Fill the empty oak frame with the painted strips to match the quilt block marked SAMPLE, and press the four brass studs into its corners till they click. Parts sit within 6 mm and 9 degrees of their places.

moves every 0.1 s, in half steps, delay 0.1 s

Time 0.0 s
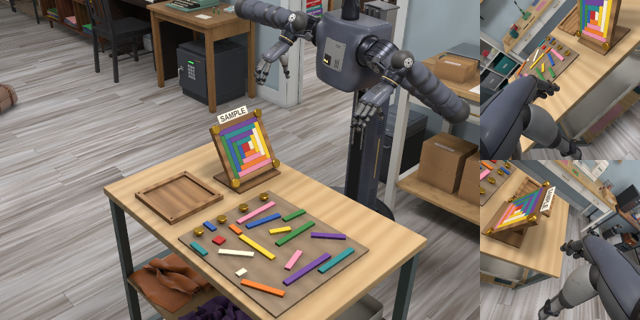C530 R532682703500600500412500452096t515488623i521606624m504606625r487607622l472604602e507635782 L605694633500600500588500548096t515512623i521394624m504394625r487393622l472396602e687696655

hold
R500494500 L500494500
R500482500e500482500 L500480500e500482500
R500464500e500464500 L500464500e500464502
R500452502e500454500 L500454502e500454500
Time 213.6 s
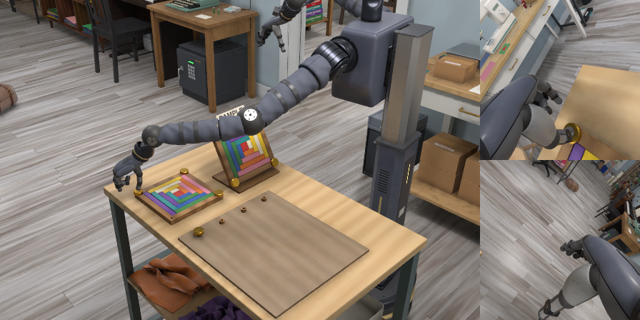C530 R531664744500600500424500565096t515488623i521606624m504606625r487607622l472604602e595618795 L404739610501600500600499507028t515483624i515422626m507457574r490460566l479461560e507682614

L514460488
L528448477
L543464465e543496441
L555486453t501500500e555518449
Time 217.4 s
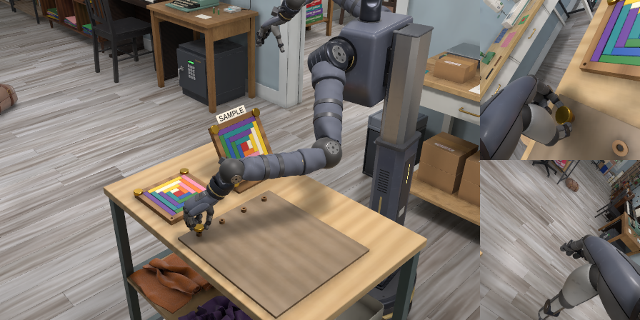C530 R530664744500600500424500565096t515488623i521606624m504606625r487607622l472604602e595618795 L466737555500600500600500508015t515475624i515433625m507457570r490460563l479460557e563695584

L429474563t501486497i502512497m500500497r500500497l500500498e450484497
L412496576i502513497m500500497r500500497l500500498
L412512574m500500497l500499498
L437530553t501488497i501513497m500500497r500499498l500499498
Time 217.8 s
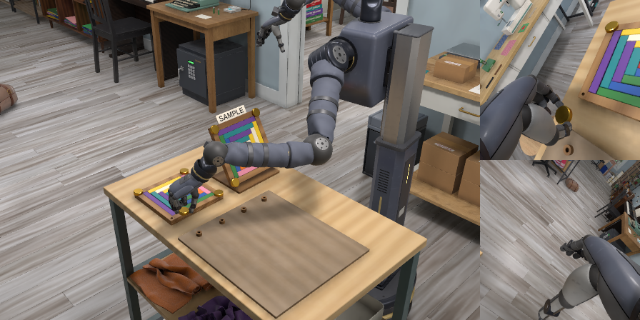C530 R531664744500600500424500566096t515488623i521606624m504606625r487607622l472604602e595618795 L453730566500600500600500507014t515474624i516432625m507456566r490460559l479460554e554691584

L471546525t501489497i501511497m500499498
L494538506t501491498i501510498l500499499
L502516500t501492498i501508498m500499499r499499499l500499499
Lt501493499i501507499
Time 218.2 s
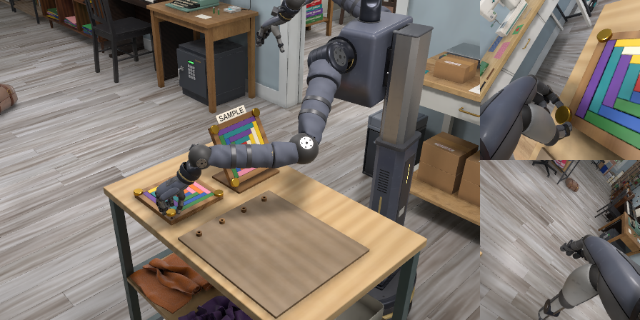C530 R530664744500600500424500565096t515488623i521606624m504606625r487607622l472604602e595618795 L444739574500600500600500507015t515474624i515432625m507456563r490459557l478459552e546693587

Lt500495499i501506499r499498500
L500500502t500496499i501505499m500500502r500499501l500500501
L500502502t500497500i500504499m500501503r500500502l501501502
R502500500 L500504502i500503499m500501504r500501502l501501503
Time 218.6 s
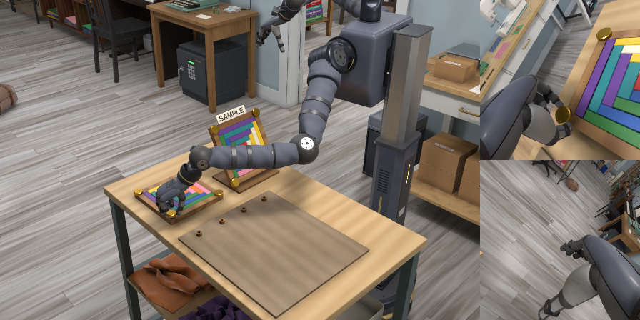C530 R530664744500600500424500565096t515488623i521606624m504606625r487607622l472604602e595618795 L444739574500600500600500507016t515475624i515432626m507455563r490458557l478458551e546693587

L500506502r500501502
L500508502t500497499m500500503r500500502
L502508500r500500502l500501502
L502506500m500500502
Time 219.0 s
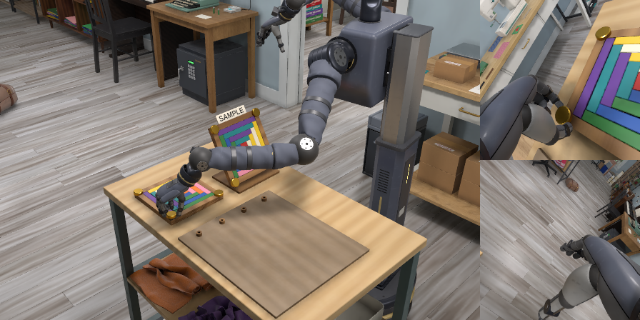C530 R531664744500600500424500566096t515488623i521606624m504606625r487607622l472604602e595618795 L444740574500600500600500507016t515475624i515432625m507456568r490459560l479460554e546694588

L500504500t501493499i501507499
Lt501489498i502511498m500500499r500500499l501499499
Lt501486497i502514497m500500497r500500497l501499498
L502498500t501489497i501512497l501499498
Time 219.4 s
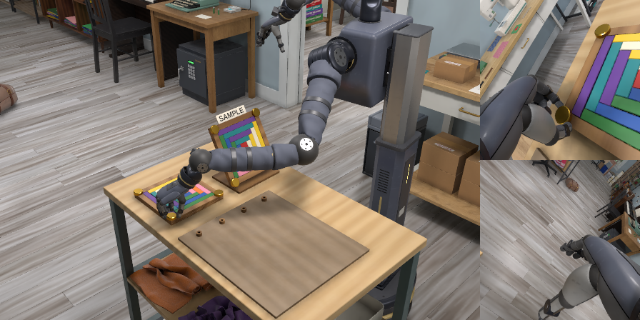C530 R531664744500600500424500566096t515488623i521606624m504606625r487607622l472604602e595618795 L444741574500600500600500507015t515474624i515432625m507456569r490459561l478460555e546694588

L500498502t501492498i501508498m500500498l500500498
L500498502t501497499i501504499m499500500r500499500l500501500
Lt500501500i501500500m500500502r500500501l500500501
Lt500501500i500498500
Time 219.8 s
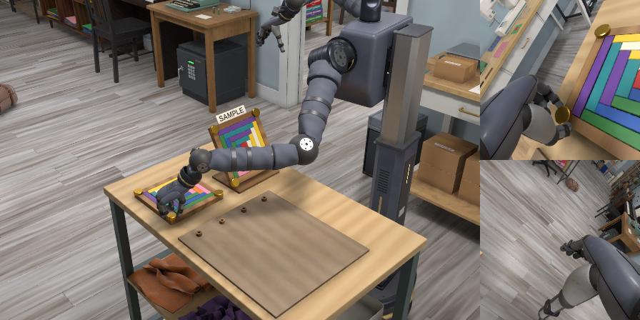C530 R531664744500600500424500566096t515488623i521606624m504606625r487607622l472604602e595618795 L444741574500600500600500507015t515475624i515432625m507456566r490458559l478460553e546694588

Lt500503500i500497500
Lt500504500i500496500
L500498500t500507500i500493500m500500502r500500502l500500502
L500488500m500500504r500502503
